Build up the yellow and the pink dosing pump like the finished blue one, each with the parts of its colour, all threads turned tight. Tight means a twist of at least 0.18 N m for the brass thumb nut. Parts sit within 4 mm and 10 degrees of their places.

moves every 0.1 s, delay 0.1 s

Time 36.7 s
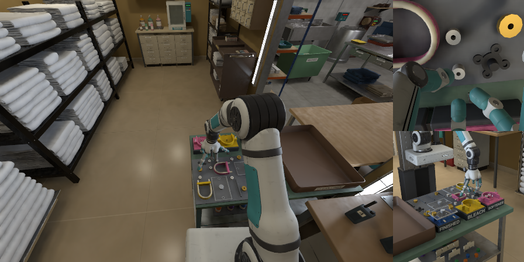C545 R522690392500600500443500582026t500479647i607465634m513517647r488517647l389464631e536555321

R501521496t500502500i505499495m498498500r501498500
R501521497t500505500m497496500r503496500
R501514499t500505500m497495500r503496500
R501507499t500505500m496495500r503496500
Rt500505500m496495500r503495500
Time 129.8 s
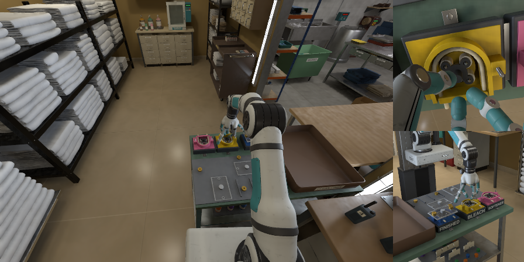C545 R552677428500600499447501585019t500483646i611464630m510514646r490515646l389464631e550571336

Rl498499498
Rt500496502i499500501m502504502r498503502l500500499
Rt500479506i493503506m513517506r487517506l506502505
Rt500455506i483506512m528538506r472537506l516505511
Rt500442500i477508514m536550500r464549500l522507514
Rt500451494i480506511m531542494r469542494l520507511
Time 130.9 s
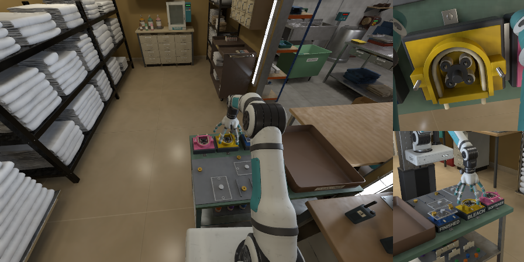C545 R552677428500600499447501585158t500409647i586472646m552572647r447572647l414472647e550571336

R501486498t500509500i496501500m498498500r502497500l504501500
R502475496t500512500i493502500m496495500r504494500l507502500
R506480488500502500500t500511500i491503500m495493500r506492500l509503500
R512492478500503500500t500508500i490503500m494492500r506492500l509503500
R518504468500506500500t500506500i490503500m494492500r506492500l510503500
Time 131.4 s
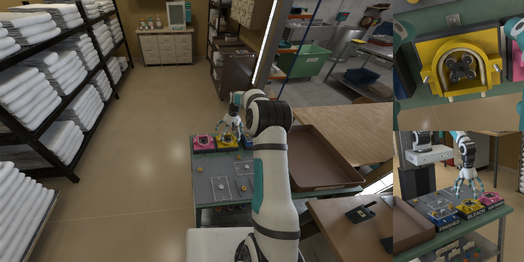C545 R555670423500600499449501586141t500423647i575475647m547564647r453564647l424475647e551564331

R522512460500508500500t500505500i490503500m494492500r506492500l509503500
R524516455500510500500t500504500i490504500m494492500r507491500l509503500
R524516454500511500500t500505500i489504500m494492500r507491500l509503500
R524516454500511500500t500506500i489504500m494491500r507491500l509503500
R524517455500511500500t500507500i489503500m494491500r507491500l509503500
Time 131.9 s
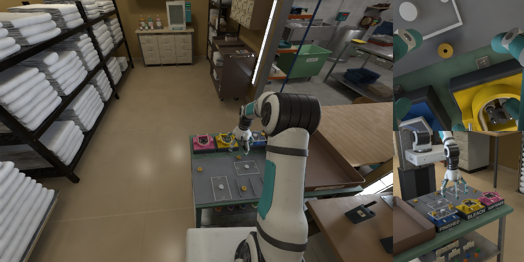C545 R567679399500600500467500594114t500432647i559481647m538552647r463551647l438480647e556553320

R524517456500510499500t500508500i489503500m494491500r507491500l510503500
R522516460500507499500t500508500i489503500m494491500r507491500l510503500
R515515470500504500500t500508500i489504500m493491500r507491500l510504500
R509515481t500508500i489504500m493491500r507491500l511504500
R505509491t500509500i489504500m493491500r507490500l511504500
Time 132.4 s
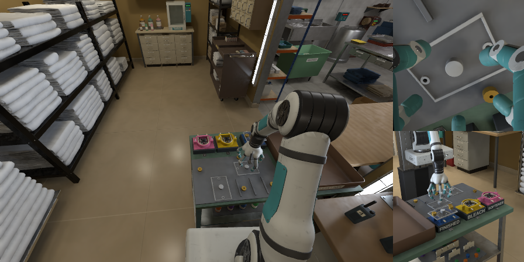C545 R577688382500600500478500598083t500444647i543486647m528539647r473537647l453485647e561550315

Rt500510500i489504500m493490500r507490500l511503500
Rt500511500i489504500m493490500r507490500l511503500
Rt500511499i489504499m493490499r507490499l511504499
Rt500511499i494502499r503495499l511504499
Rt500511500i495501500m496495500r503495500l506502500
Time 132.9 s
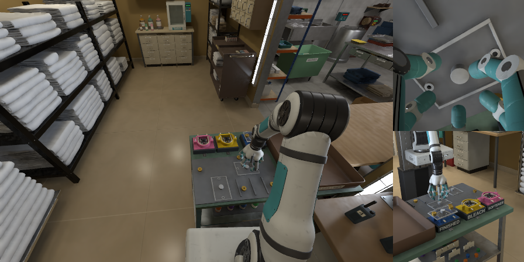C545 R578689381500600500478500598050t500461646i528491646m518525647r483523646l469490647e561550315

Rt500511500i496501500m497496500r502497500l505502500
Rt500508500i499500500m499499500r500499500l502501500
Rt500503499i494502498m496494498r504495498l508502498
Rt500501500i499500500m499499500r501499500l502500500
Rt500503500l501500500
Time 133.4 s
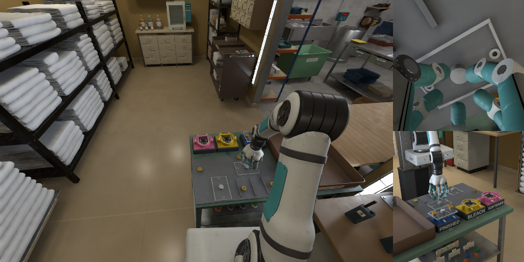C545 R578689381500600500478500598035t500471646i523493646m514519646r486519646l477492646e561550315

Rt500502499i498500499m499498499r501498499l502501499
Rt500500501i501500500m500501500r499501500l499500500
Rt500499500i501500500m500499500r500501500l501500500
Rt500503499i497501499m498497498r502497499l504501498
Rt500501500i501500501m501501501r499501501l499500501
Rt500501500i499500500m499499500r501499500l501501500
Rt500503499i496501498m498497498r502497498l504501498
Rt500501501i501500501m501501501r499502501l498499501
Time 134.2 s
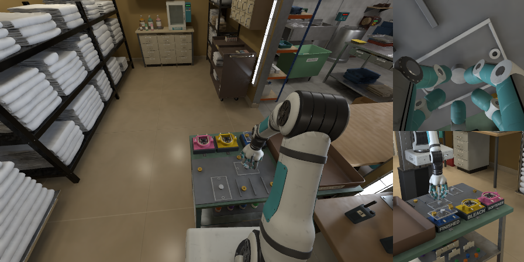C545 R578689381500600500478500598032t500474646i523493646m514519646r486519646l478493646e561550315

Rt500500501l497499501
hold
Rm501502500r499501500
hold
hold
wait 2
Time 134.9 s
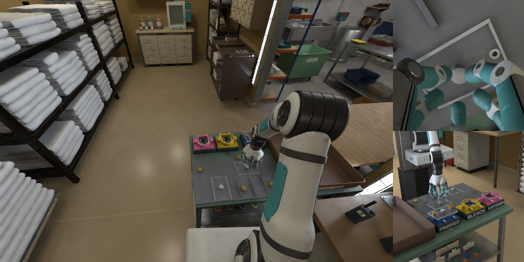C545 R578689381500600500478500598034t500475647i523493647m515521646r485520646l476492647e561550315

hold
R500511500
R499522501t500502500i498501500m499499500r501499500l501500500
R500521501t500505500i495502500m497496500r503496500l505501500
R500514499t500505500
R500507498t500505500i494501500m497496500r503496500l505502500
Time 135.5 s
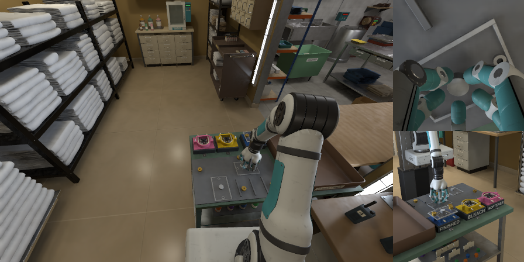C545 R577697381500600500478500598027t500479647i520494647m513518647r487518647l479493647e562554320

Rt500505500i494501500m497496500r503496500l505502500
Rt500501500i499500500m497496500r503496500l505502500
Rt500502499i497501498m499499499r501499499l502501499
Rt500506497i492502496m497495497r504494496l507502496
Rt500510495i487504493m494491494r507490493l512504493
Rt500511494i484505491m492488492r509488492l514505492
hold
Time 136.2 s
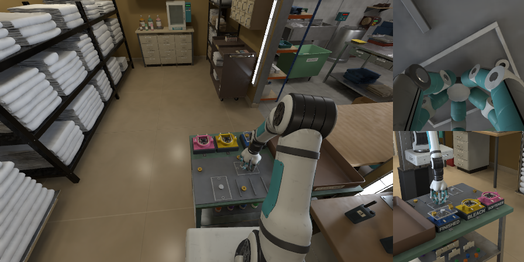C545 R577698381500600500478500598021t500482647i517495647m511515646r489516646l482494647e562555321

R501498499
R500491500l514504492
R499483502i486504492m492489493
R494478512
R488477523
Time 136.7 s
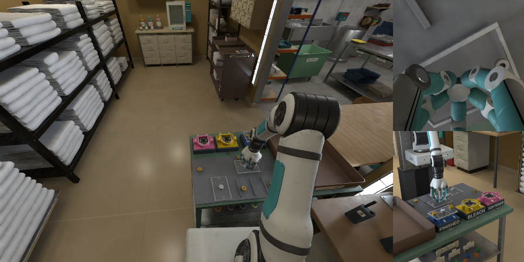C545 R576692384500600500478500598021t500482646i517495647m511515646r489516646l483494646e561552319

R482476533
R479476539
R479476540500501500500
R479476540
R479476540
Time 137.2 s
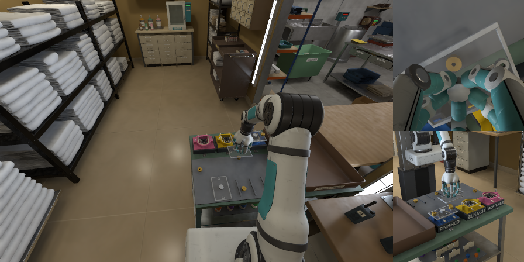C545 R565679405501600500479500598021t500482646i517495647m511515646r489516646l483494646e555556323

R479477540
R479479539
R481484536
R486495528
R491506518
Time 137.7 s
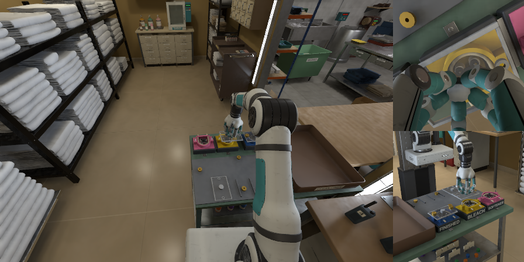C545 R554671425501600499479501598021t500482646i517495647m511515646r489516646l483494646e551565332

R495513510
R498514504
R500509500
R501502499
hold
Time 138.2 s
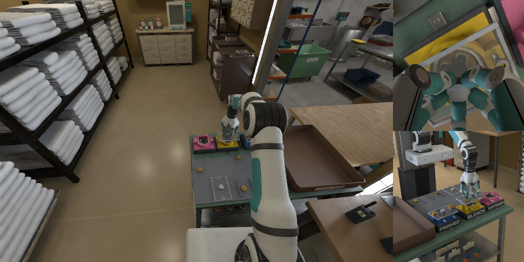C545 R552676428500600500479500598021t500482646i517495647m511515646r489516646l483494646e550570335

hold
R501500499501500501500
R501502498501499502500
R501503498
R501503498
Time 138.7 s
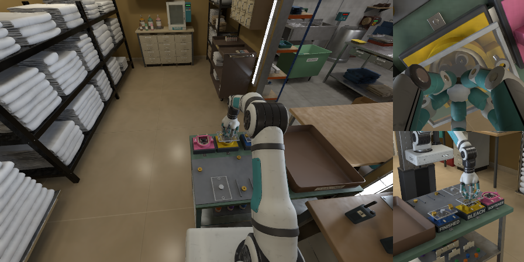C545 R552677428499600501478499598021t500482646i517495647m511515646r489516646l483494646e550570335

hold
hold
R501499499
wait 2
R501504499
R500508499
R500509499
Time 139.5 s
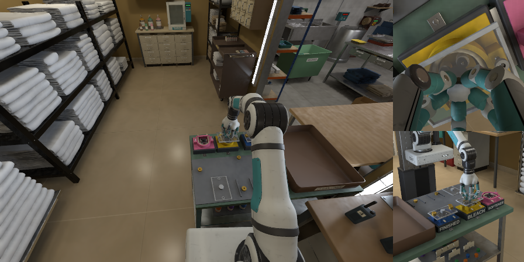C545 R553680428499600501478499598021t500482646i517495647m511515646r489516646l483494646e550571336

R501506499
R501503499
hold
hold
Rt500507497i489504495m494491495r506490494l510503495
Rt500502499i496501498m498497498r502497498l504501498
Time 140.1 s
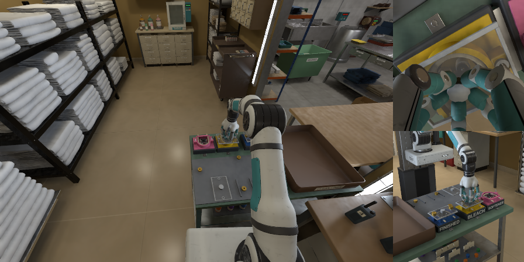C545 R552682428499600501478499598023t500481647i518494647m511516646r488516647l481494647e550572337

Rt500499500i500499500m500501500r500501500l499500500
Ri501500500
Rm500501500r500501500
Rt500499500i501500500m501500500r500501500l499500500
Rt500497499i503499499m502502499r498502499l497499499
Rt500496499i504498499m503503499r498503499l496499499
Rt500497500m502502500r498502500l498499500
Rm501501501
R501497499t500498501i502499501m501501501r499501501l498499501
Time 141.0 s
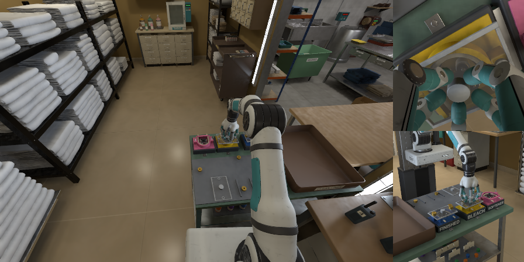C545 R552682428499600501478499598031t500477646i522493646m514519646r486520646l478493646e550572337

R501486498
R500476496
R498479487t500499500i501500500
R495489475
R492499462
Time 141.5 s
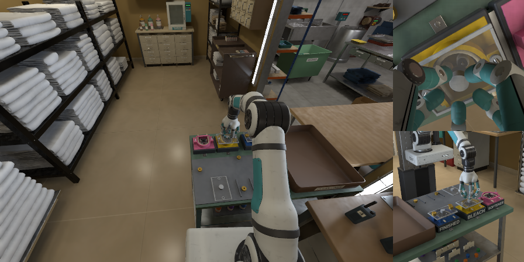C545 R552675424499600501478499598033t500475647i524492647m515520647r486520647l476492647e550564331

R490505454
R489509449500501500500
R489510448
R489509448
R489509448499500500500
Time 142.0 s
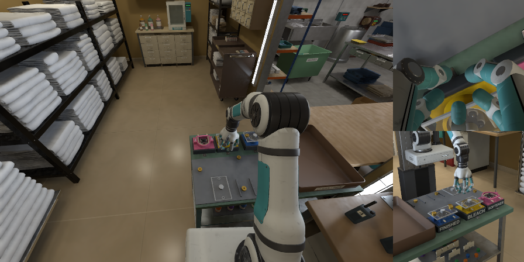C545 R546679398499600501479498598034t500475647i524492647m515520647r486520647l476492647e547550317

R489510448
R488510449499501500500
R489509449
R489509448
R490509450499500500500
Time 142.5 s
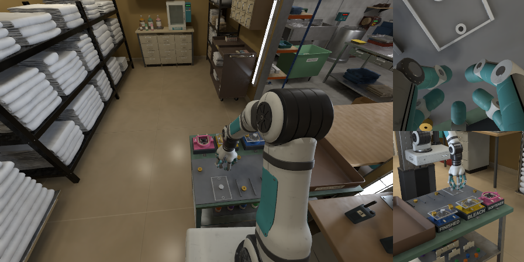C545 R539685369499600501480499598034t500475647i524492647m515520647r486520647l476492647e545542304

R490509454
R492507463
R495504473
R498502486
hold
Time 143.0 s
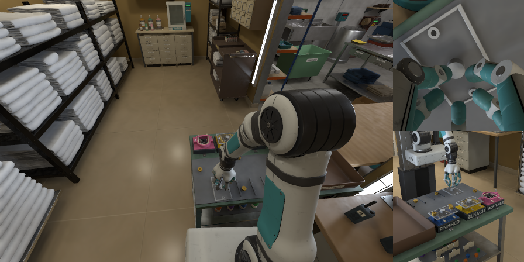C545 R535689349500600500480500598034t500475647i524492647m515520647r486520647l476492647e543539298

hold
hold
R503511499
R503521499t500502500i498500500m499499500r501498500l502501500
R502521500t500505500i495501500m497496500r503495500l505502500
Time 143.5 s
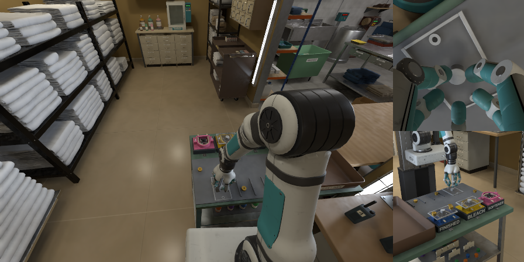C545 R535692349499600500480500598034t500475647i524492647m515520647r486520647l476492647e542541303

R502515500t500505500
R501507499t500505500i495502500m497496500r503495500l505502500
Rt500505500i495502500m497496500r504495500l506502500
Rt500501500i497501500m497496500
Rt500503498i496501498m498497498r503497498l503501498
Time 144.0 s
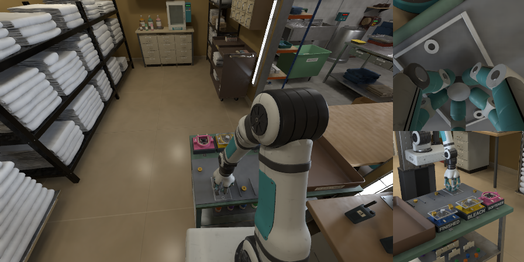C545 R535698349499600500480500598023t500480648i519494648m512516648r489515648l482494648e542543306

Rt500507496i490503495m495493495r505493495l508502495
Rt500511495i486505492m492489492r508489492l513504492
Rt500511494i485505491m491488492r509488491l514504492
hold
R501498499t500510495i486505492r508488492
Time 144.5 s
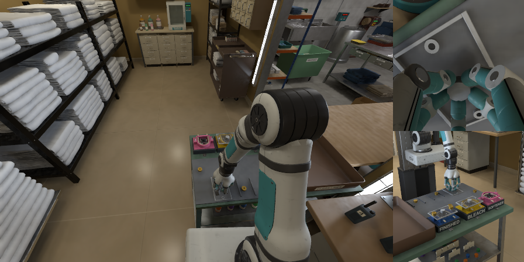C545 R535698349499600500480500598020t500482647i518494647m511515647r490514647l483495646e542543307

R501491499
R501484502500499500500
R498482511500495500500
R494483523500490500500
R490485535500483500500
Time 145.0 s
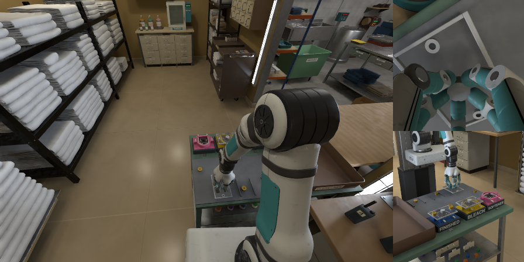C545 R535693352499600500476500597020t500481647i518494647m511515646r489514647l483495646e542541303

R488486542500476500500
R488485546500471500500
R488485546500469500500
R487485545500467501500
R487485545500465501500m493488493l513505493
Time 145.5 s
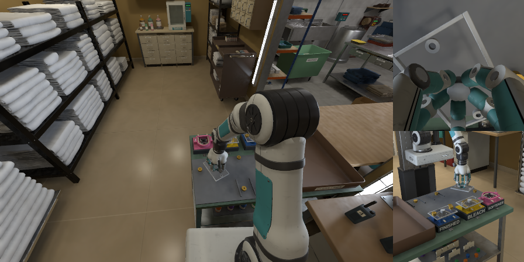C545 R527684377500600499430501572020t500481647i518494647m511515646r489514647l483495646e539546311

R488485546501464501500
R488485546501465501500
R487485545500466500500
R487485545500468500500
R488486545501472500500
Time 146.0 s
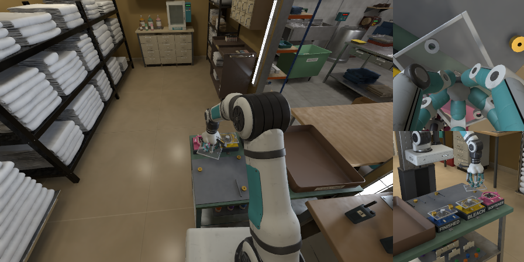C545 R519676403500600498401500512020t500481647i518494647m511515647r489514647l483495646e536557323

R489488543501477501500
R490493536500484501500
R493499527501491500500
R496506516501496500500
R499510506
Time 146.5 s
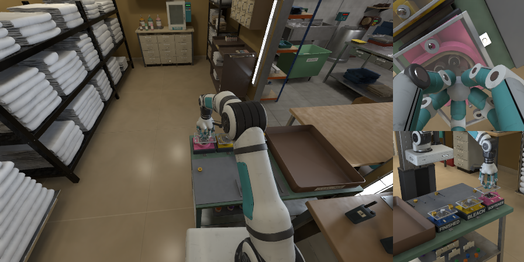C545 R514673423500600498402500480020t500481647i518494647m511515647r489514647l483495646e533569333

R500507501
hold
R501499499
hold
hold
R500501499501500500500
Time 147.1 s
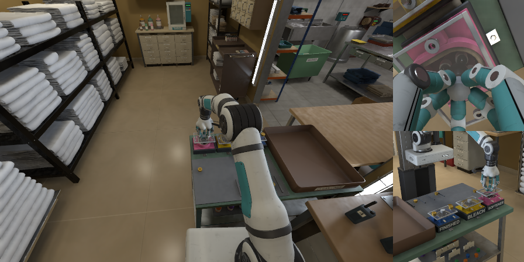C545 R513676424500600498402500480020t500481647i518494647m511515647r489514647l483495646e533570334

R499503498502499500500
R499504498
R500504499
hold
hold
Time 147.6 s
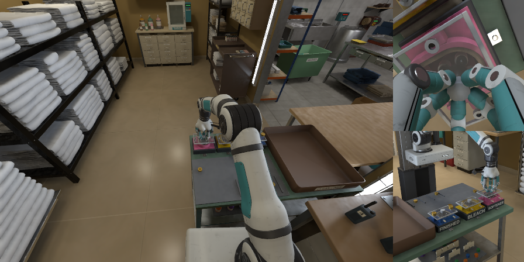C545 R513679424500600500402500479020t500481647i518494647m511515647r489514647l483495646e532571334

hold
R501503499
R501508499
R501508499
R501505499m493487493r508489493l513503493
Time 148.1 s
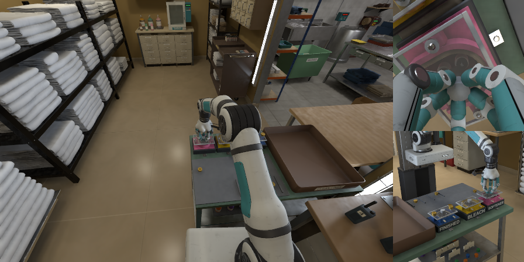C545 R512681424500600500402500479020t500481647i518494647m511515647r489514647l483495646e532572335

R501502498
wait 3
R501500499t500505498i493502497m497494497r504494497l507502497
Rt500501500i499500500m500499500r500499500l501500500
Rt500499500i501500500m500501500r500501500l499500500
Rm500501500r500501500
Rt500499499i501500499m500501499r500501499l499500499
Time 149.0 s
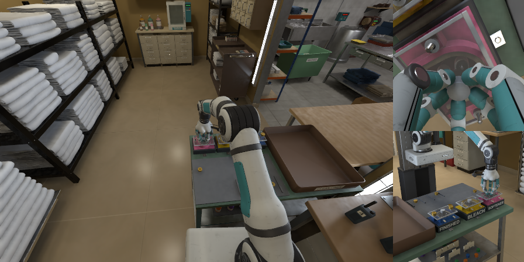C545 R512682424500600500402500479024t500479647i520493647m512516647r489516647l481494647e532572336

Rm501501500r499501500
Rt500496500i504499500m503503500r497503500l496499500
Rt500495500m503504500r497504500
Rt500497500m503504500r497504500
Rt500498500i502499500
R501493499t500498500i503499500r499502500l497499500
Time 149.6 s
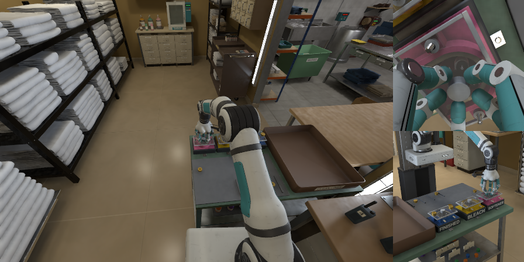C545 R512682424500600500402500479032t500476646i523493646m515520646r486519646l479493646e532572336

R501482499l497498500
R501477494t500500501i501500500l498499500
R500482485t500501500i499500500
R498494474500499500500m499500500
R496504464500498500500
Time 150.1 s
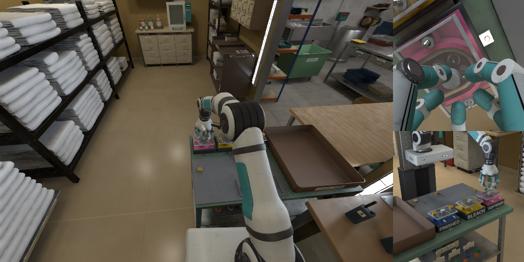C545 R512675418500600500402500478034t500475647i524492646m515521646r485520646l476492646e532564330

R495510457500498500500
R495512454500497500500
R495513453500497500500
R495513453500498501500
R495513454500498501500
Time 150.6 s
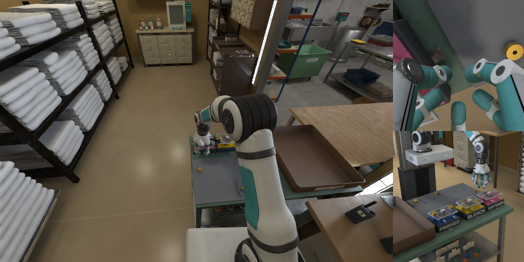C545 R509682393500600501404500474034t500475646i524492646m514521646r485520646l476492646e531553318

R495513457500498500500
R496513465499498500500
R498513476
R500510487
R501504495
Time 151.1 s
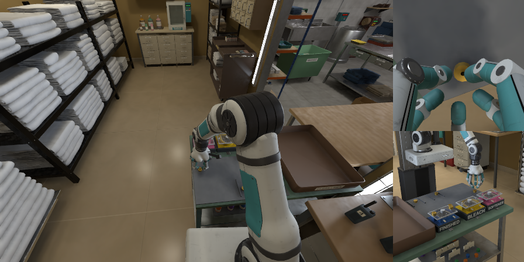C545 R507690377500600500404500471034t500475646i524492646m514521646r485520646l476492646e530550314

hold
R501499499
hold
R501505499
R500515498
R500520498t500503500i497501500m499497500r502498500l503501500
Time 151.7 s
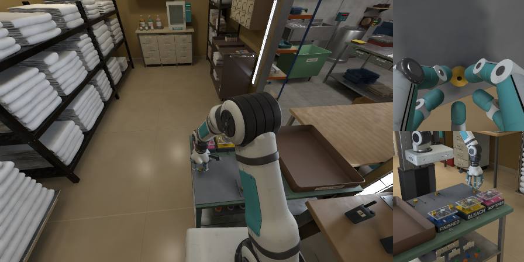C545 R507693377500600500404500471034t500475646i524492646m514521646r485520646l476492646e529552316

R501517499t500505500i496502500m498496500r503496500l504501500
R501510499i496502500m498496500l504502500
Rt500505500i496502500m497496500r503496500l505502500
Rt500505500i495501500m497496500r503496500l505502500
Rt500505500i495501500m497496500r503496500l505501500
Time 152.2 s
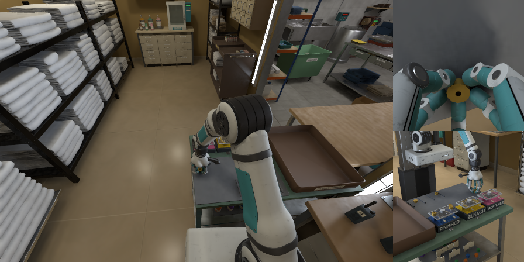C545 R507699376500600500404500471023t500481647i519494647m512516647r488516647l481494647e528554319

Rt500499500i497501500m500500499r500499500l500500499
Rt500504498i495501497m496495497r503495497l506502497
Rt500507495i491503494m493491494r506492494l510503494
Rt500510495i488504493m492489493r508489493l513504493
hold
